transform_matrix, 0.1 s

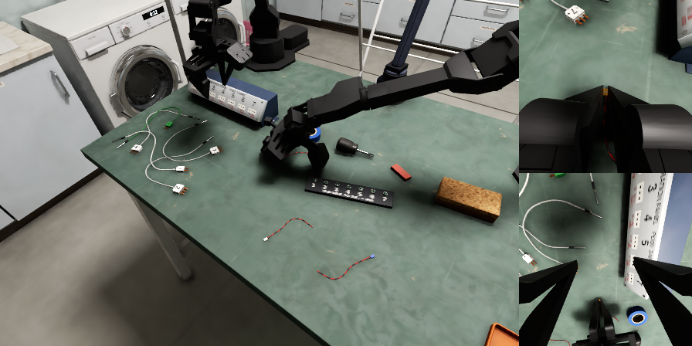R 436 -261 132, -2 -10 -100, -98 -19 4, 66. L 426 -97 11, 20 -61 -77, -95 -31 0, 5. Camera 809 360 557, -42 -54 -73, -73 68 -8
right matrix: 0.191 -0.981 -0.021 0.436 -0.977 -0.189 -0.096 -0.261 0.090 0.039 -0.995 0.132; gripper: 0.066
left matrix: 0.240 -0.950 0.199 0.426 -0.729 -0.312 -0.609 -0.097 0.641 0.001 -0.767 0.011; gripper: 0.005

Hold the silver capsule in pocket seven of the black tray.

right matrix: 0.192 -0.981 -0.019 0.436 -0.977 -0.189 -0.096 -0.261 0.090 0.037 -0.995 0.132; gripper: 0.056
left matrix: 0.240 -0.952 0.191 0.423 -0.730 -0.307 -0.610 -0.099 0.639 0.006 -0.769 0.012; gripper: 0.020
